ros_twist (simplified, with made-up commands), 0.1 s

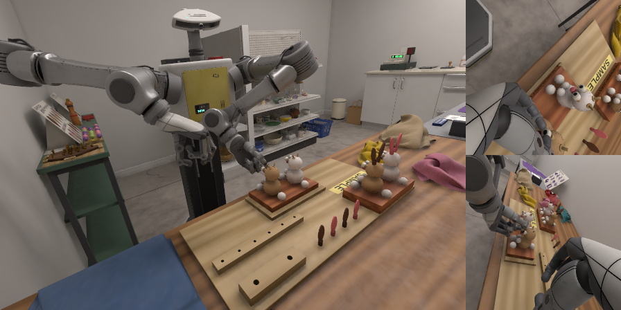R 535 -269 205, 0 0 -100, 49 87 0, 9, tips 17 32 122, 18 69 124, 7 47 80, -11 43 71. L 540 -42 122, 97 6 -24, 25 -40 88, 3, tips 17 -36 122, 19 -63 124, 7 -47 75, -11 -44 67. Base. Camera 1024 -452 441, -79 47 -39, 55 83 -9

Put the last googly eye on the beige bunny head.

right_twist: {linear: {x: 0.000, y: 0.000, z: 0.000}, angular: {x: 0.00, y: 0.00, z: 0.00}}
right_gripper: {position: 0.009}
right_thumb: {thumb_x: 0.000, thumb_y: 0.000, thumb_z: 0.000}
right_index: {index_x: 0.000, index_y: 0.000, index_z: 0.000}
right_middle: {middle_x: 0.000, middle_y: 0.000, middle_z: 0.000}
right_ring: {ring_x: 0.000, ring_y: 0.000, ring_z: 0.000}
left_twist: {linear: {x: 0.000, y: 0.000, z: 0.000}, angular: {x: 0.00, y: 0.00, z: 0.00}}
left_gripper: {position: 0.000}
left_thumb: {thumb_x: 0.000, thumb_y: 0.000, thumb_z: 0.000}
left_index: {index_x: 0.000, index_y: 0.000, index_z: 0.000}
left_middle: {middle_x: 0.000, middle_y: 0.000, middle_z: 0.000}
left_ring: {ring_x: 0.000, ring_y: 0.000, ring_z: 0.000}
cmd_vel: {linear: {x: 0.000, y: 0.000}, angular: {z: 0.00}}
